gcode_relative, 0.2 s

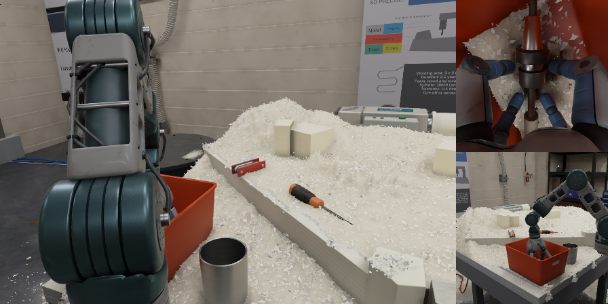R 519 -160 840, -13 6 -99, 89 -43 -15, 63, tips 0 -48 156, 49 0 157, 0 33 156, -33 0 156. Camera -166 -138 1274, 91 -29 -31, -32 -95 -5

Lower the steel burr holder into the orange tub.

G91 G1 X0.1 Y-0.4 Z11.6 A0.0 B0.0 C0.0 S86.0
M100 (thumb) 0.0 4.8 0.9
M100 (index) -6.2 0.0 0.2
M100 (middle) 0.0 -2.8 0.5
M100 (ring) 2.6 0.0 0.7
